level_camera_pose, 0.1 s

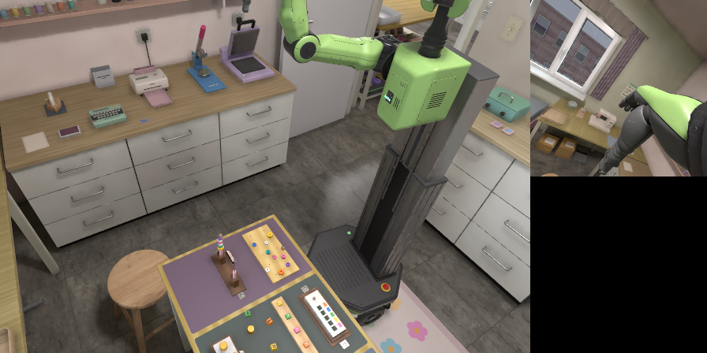R -83 313 961, -43 88 -18, -82 -47 -33, 96, tips 15 -12 123, 21 106 124, 4 106 125, -13 107 122. Base. Camera 1925, 3 70 71, 100 -5 0
R479578490457588482418453467096t500500500i500500500m500500500r500500500 B500500500

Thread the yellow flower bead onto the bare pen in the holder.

R478578491457588482418453467096 B522501565
